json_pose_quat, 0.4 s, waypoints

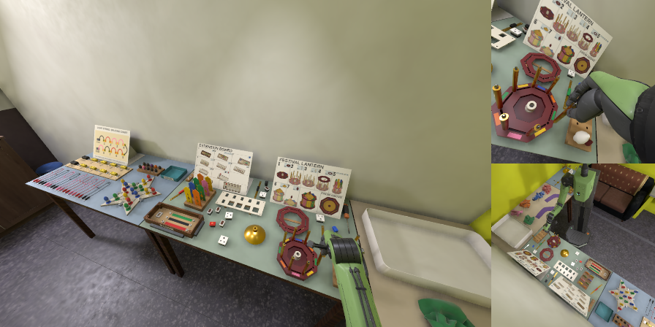R 498 -265 954, 0 0 -100, 93 -37 0, 0, tips 15 39 124, 24 57 126, 6 50 124, -10 43 56. Base. Camera 137 10 1609, 81 8 -58, 10 -99 0
{"arm": {"position": [0.498, -0.265, 0.954], "rotation": [0.002, 0.829, 0.559, 0.000], "gripper": 0.000, "thumb": [0.015, 0.039, 0.124], "index": [0.024, 0.057, 0.126], "middle": [0.006, 0.050, 0.124], "ring": [-0.010, 0.043, 0.056]}, "base": [0.000, 0.000, 0.000]}

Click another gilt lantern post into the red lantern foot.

{"arm": {"position": [0.498, -0.263, 0.929], "rotation": [0.001, 0.822, 0.570, 0.000], "thumb": [0.016, 0.049, 0.121], "index": [0.021, 0.046, 0.122], "middle": [0.007, 0.050, 0.125], "ring": [-0.010, 0.044, 0.056]}}
